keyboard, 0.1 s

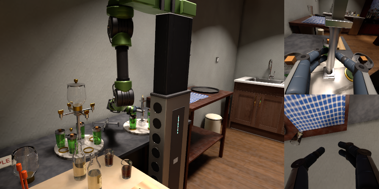R 364 113 1909, -32 87 38, -76 0 -65, 34, tips 0 -26 146, 12 25 147, -12 25 146. L 7 465 1410, 74 29 61, 64 -2 -77, 18, tips 0 18 145, 12 -16 147, -12 -18 147. Base. Camera 608, 0 23 97, 100 -2 0

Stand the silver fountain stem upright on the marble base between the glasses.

L> a1 r1 s1 z4 thumb 0 2 0 index 0 -2 0 middle 0 -2 0
